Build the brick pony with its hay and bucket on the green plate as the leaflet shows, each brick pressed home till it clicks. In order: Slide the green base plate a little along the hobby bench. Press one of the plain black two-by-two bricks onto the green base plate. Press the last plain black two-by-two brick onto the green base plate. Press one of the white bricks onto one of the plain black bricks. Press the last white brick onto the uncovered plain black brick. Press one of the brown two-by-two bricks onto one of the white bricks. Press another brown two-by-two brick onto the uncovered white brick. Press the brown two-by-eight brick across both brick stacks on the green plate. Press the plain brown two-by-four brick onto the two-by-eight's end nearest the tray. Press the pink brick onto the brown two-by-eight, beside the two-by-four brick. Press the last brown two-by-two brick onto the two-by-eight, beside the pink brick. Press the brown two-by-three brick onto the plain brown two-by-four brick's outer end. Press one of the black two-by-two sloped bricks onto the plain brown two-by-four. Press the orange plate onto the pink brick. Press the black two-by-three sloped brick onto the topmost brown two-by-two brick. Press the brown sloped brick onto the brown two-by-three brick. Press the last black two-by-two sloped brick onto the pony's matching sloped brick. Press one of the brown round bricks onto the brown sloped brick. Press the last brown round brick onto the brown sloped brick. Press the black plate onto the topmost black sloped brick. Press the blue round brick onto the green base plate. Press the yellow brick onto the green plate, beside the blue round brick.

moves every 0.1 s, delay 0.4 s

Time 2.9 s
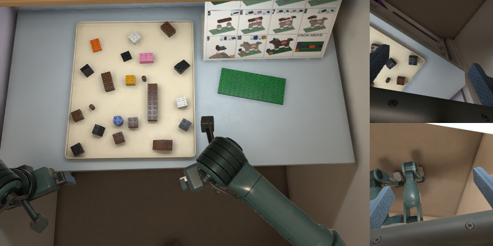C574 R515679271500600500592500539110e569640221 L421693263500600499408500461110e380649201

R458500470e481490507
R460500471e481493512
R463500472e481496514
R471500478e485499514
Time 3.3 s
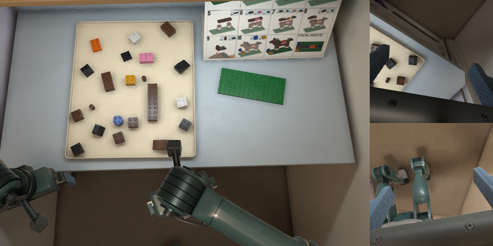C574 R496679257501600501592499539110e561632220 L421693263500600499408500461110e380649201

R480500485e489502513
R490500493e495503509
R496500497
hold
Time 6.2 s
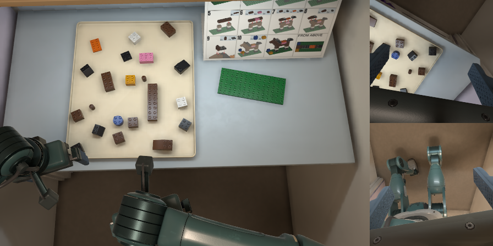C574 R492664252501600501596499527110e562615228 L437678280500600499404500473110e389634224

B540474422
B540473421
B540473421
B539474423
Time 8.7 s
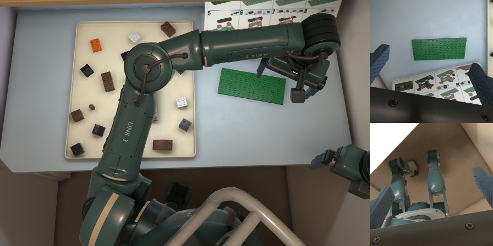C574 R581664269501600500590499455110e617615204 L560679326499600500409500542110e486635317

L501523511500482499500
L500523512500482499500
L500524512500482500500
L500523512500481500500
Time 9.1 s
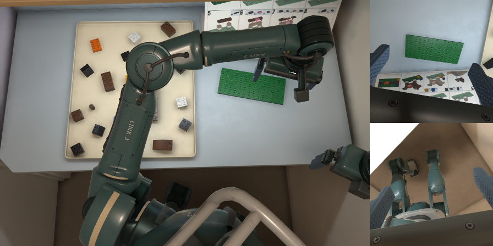C574 R581664269501600500590499455110e617615204 L560688330499600499402499520110e486638319

L501523510500482500500
L500524511500482500500e502507502
L501525511500482500500
L501524511500482500500
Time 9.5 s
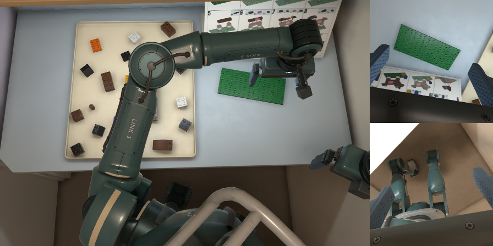C574 R581664269501600500590499455110e617615204 L560697335499600499400499495110e486641321

L500525511501482500500
L500526512501482500500
L500527512500482499500
L499528512500482499500
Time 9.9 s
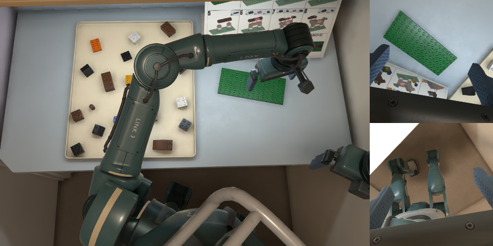C574 R581664269501600500590499455110e617615204 L560708340499600499406499465110e488646322

L498528512500482500500
L499528511500482500500
L499526511500482500500
L499523511500482499500
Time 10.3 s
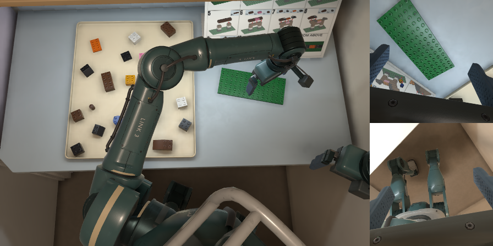C574 R581664269501600500590499455110e617615204 L560720345500600500419500441110e489652324

L498519510500482500500
L498516509500482500500
L499513509500482500500
L499513508500482500500
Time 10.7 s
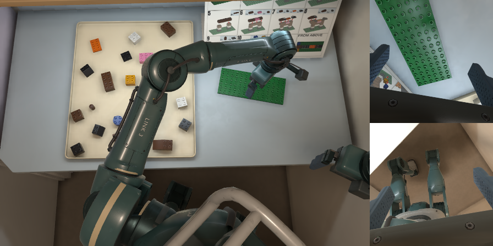C574 R581664269501600500590499455110e617615204 L559731350500600499438499421110e491658325

L499514507500483500500e505504498
L499515506500485500500e504505498
L500515504501490500500
L500515502500495500500
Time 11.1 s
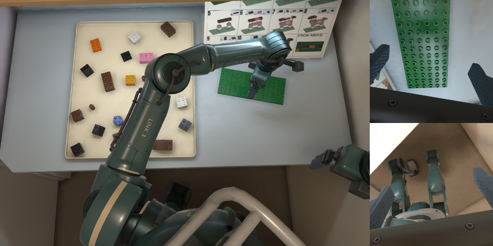C574 R581664269501600500590499455110e617615204 L558737353500600499459499409110e492662325

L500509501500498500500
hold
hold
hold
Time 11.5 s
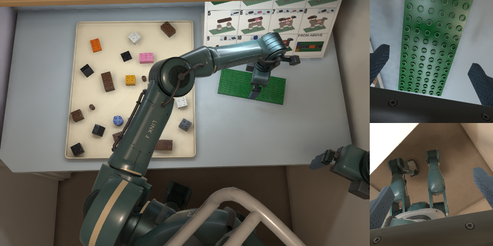C574 R581664269501600500590499455110e617615204 L558745356500600500480500402110e494666324

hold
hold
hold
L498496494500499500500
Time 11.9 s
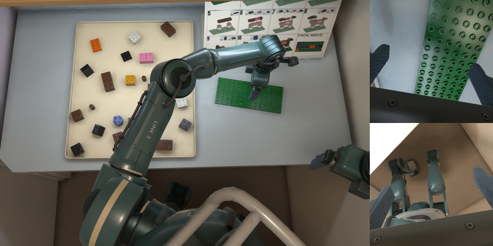C574 R581664269501600500590499455110e617615204 L558746356500600500481500402110e494666324

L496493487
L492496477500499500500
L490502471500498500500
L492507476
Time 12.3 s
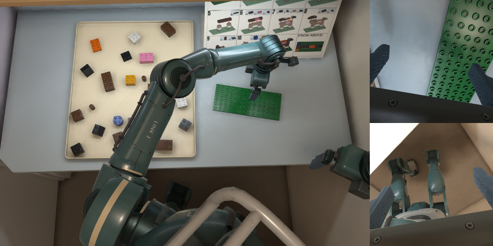C574 R581664269501600500590499455110e617615204 L558746356500600500481500402110e494665325

L495508486500499500500
L498505495
hold
hold
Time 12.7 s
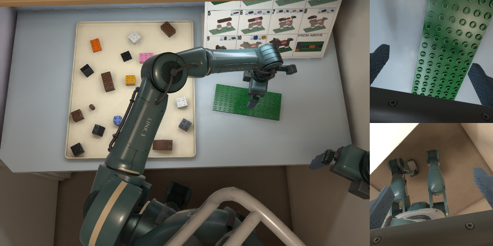C574 R581664269501600500590499455110e617615204 L555745345500600500484500401110e488660326

hold
L499507497
L499514494
L499516496
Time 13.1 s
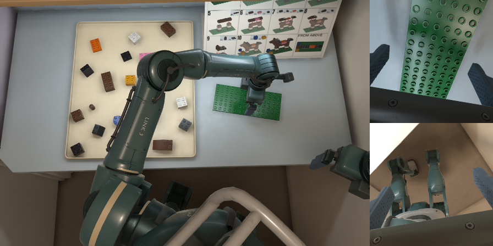C574 R581664269501600500590499455110e617615204 L554747343500600500484500401110e488660326

L500513499
L500511500
L500509500
L500507500
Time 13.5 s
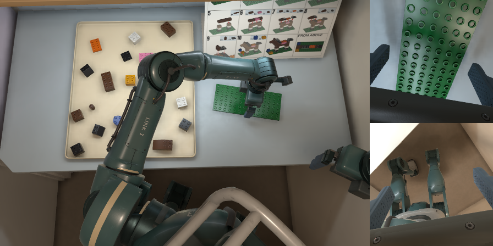C574 R581664269501600500590499455110e617615204 L554751342500600500484500401110e488661326

L500505500
hold
hold
L500500500500500500472
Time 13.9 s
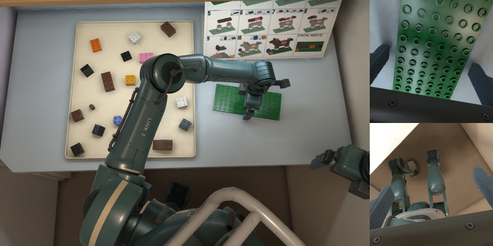C574 R581664269501600500590499455110e617615204 L554755342500600500484500401110e489664326

hold
hold
hold
hold
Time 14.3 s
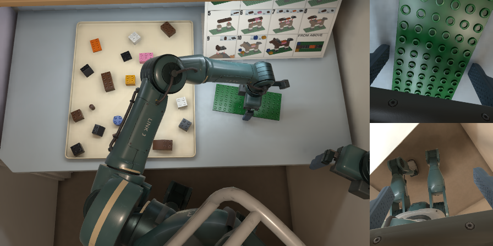C574 R581664269501600500590499455110e617615204 L554756342500600500484500401105e489665326

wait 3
L499496500
L498493499
L495492495
L491494490
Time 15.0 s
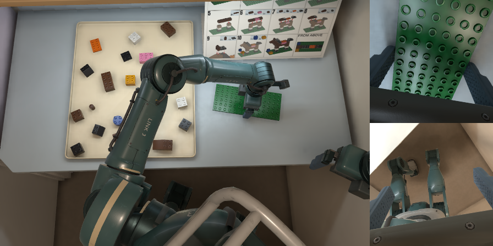C574 R581664269501600500590499455110e617615204 L554756342500600500484500401095e489665326

L488497489
L488500490
L491503492
L496503496
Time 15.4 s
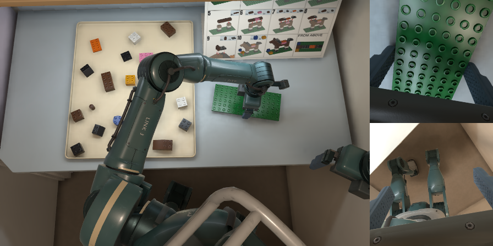C574 R581664269501600500590499455110e617615204 L552754340500600500484500401095e488663327

L498502498
hold
hold
hold
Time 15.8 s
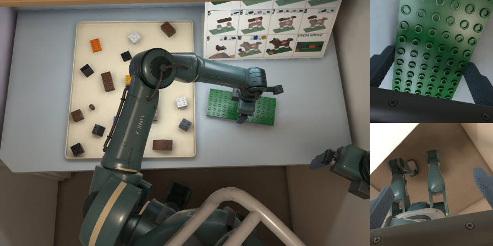C574 R581664269501600500590499455110e617615204 L548754336500600500484500401095e484660328

L500501500
L500503500
L500505500
L500506500
L500506500
L500500500
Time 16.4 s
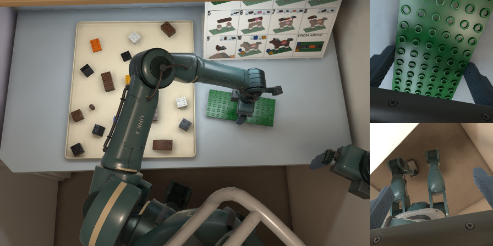C574 R581664269501600500590499455110e617615204 L547755336500600500484500401095e483660328

hold
hold
hold
hold
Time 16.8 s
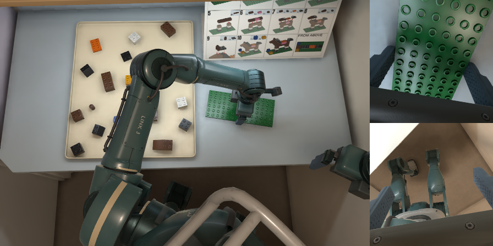C574 R581664269501600500590499455110e617615204 L547756336500600500484500401095e484661328

hold
L500500500500500500515
hold
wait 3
L499494499500501500500
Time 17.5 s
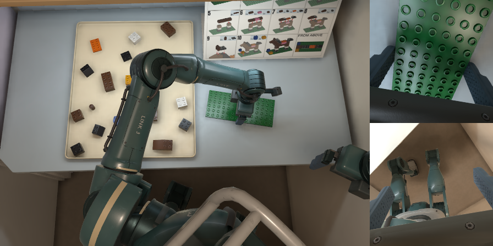C574 R581664269501600500590499455110e617615204 L547756336500600500484500401095e484661328

L496484498500502499500
L485473495500505499500
L471465491500508500460
L458465487501511500460
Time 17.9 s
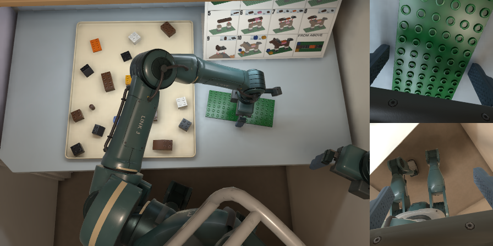C574 R581664269501600500590499455110e617615204 L547756336500600500484500401110e484661328

L450472484500512500460e447479498
L445480483500512501460e440491497
L443486482500512501460e436503495
L444495483500512501460e437511493
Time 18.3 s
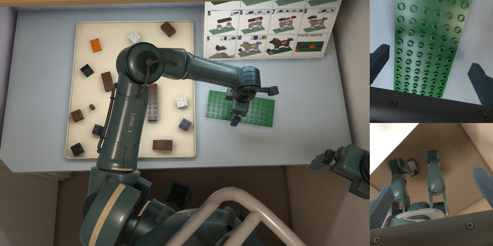C574 R581664269501600500590499455110e617615204 L541746334501600500477500403110e475653328

L448504484500511501465e442520491
L461511488500508501500e458522492
L479514494
L492512498
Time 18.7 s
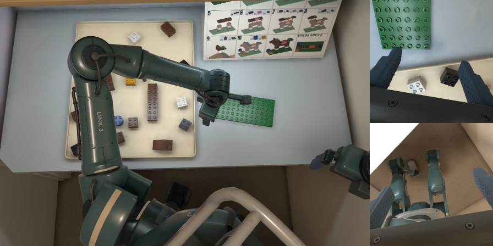C574 R581664269501600500590499455110e617615204 L515736325501600501458501409070e443650325

L497506499
hold
hold
L501502500500501500500
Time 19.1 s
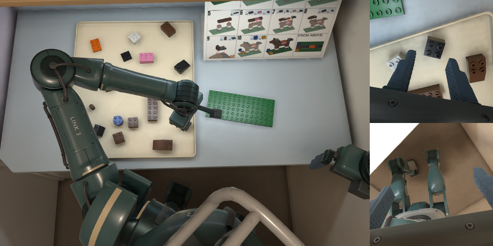C574 R581664269501600500590499455110e617615204 L502739321501600501450501414039e431656323

L500515500
L499527499500502501500e504520506
L499523499e503520505
L500512500
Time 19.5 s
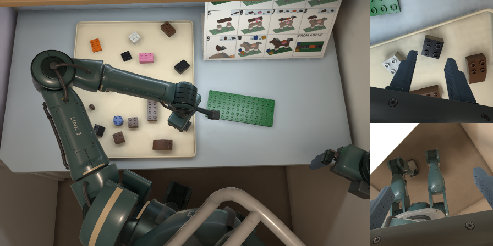C574 R581664269501600500590499455110e617615204 L501741321500600500450501414039e431657323

L501509500
L500510500
L500509500
L500506500
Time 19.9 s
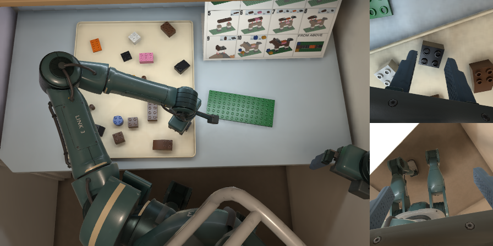C574 R581664269501600500590499455110e617615204 L501749320500600500448500415039e433663325

L500503500
hold
hold
L500500500500500500480
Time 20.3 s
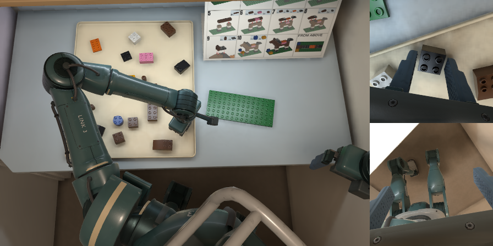C574 R581664269501600500590499455110e617615204 L501753320500600500448500415039e434665326

hold
hold
hold
hold
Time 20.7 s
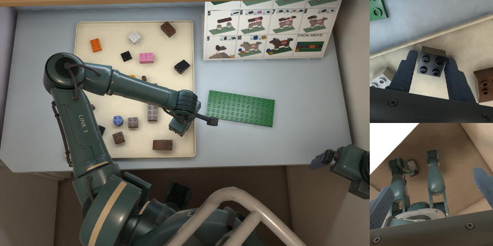C574 R581664269501600500590499455110e617615204 L501754320500600500448500415039e434665326

hold
L502490501
L507481502500499500500
L524475505500496500500
L542475508499492500500
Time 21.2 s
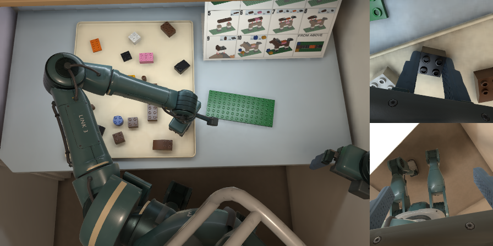C574 R581664269501600500590499455110e617615204 L501754320500600500448500415031e434665326

L554479510499490500500e549488511
L557485510500490500500e554490508
L558490511500490499500
L559493511500489499500
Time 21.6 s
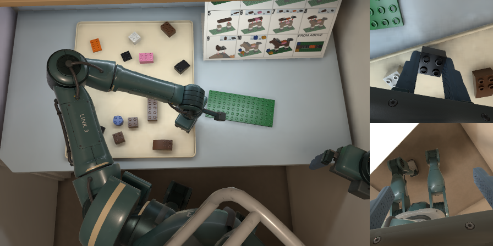C574 R581664269501600500590499455110e617615204 L508745322500600500451500413031e436662326

L559498512500489499500
L558502512500490499500
L554508511500491499500
L546513509501492499500
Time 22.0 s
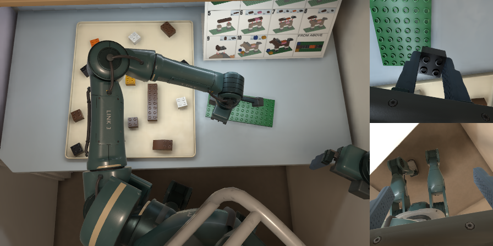C574 R581664269501600500590499455110e617616204 L533740327499600499466499406031e459659330

L530516507501494499500
L515515504
hold
L500503501
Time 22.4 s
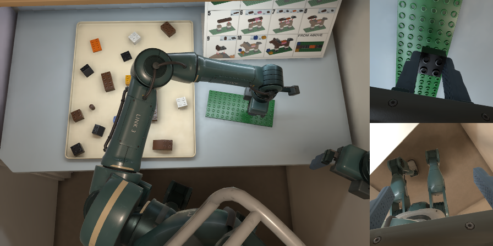C574 R581664269501600500590499455110e617615204 L559742332500600499481499402031e487665327

hold
hold
L500504501
L500507501
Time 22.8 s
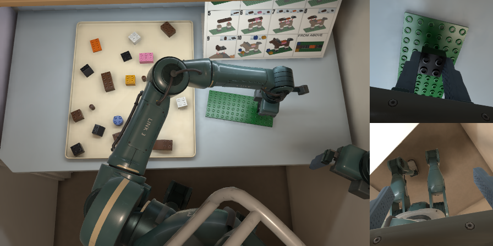C574 R581664269501600500590499455110e617616204 L563746333500600500484500401031e491668326

L500513500
L500516500
L500514500
L500509500
L499507500
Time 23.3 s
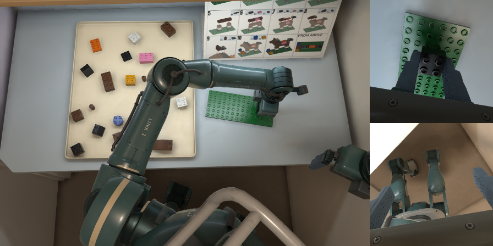C574 R581664269501600500590499455110e617616204 L563748333500600500483500401031e492669326

L499508500500500501500
L498511500
L497511499
L497511500500500501500
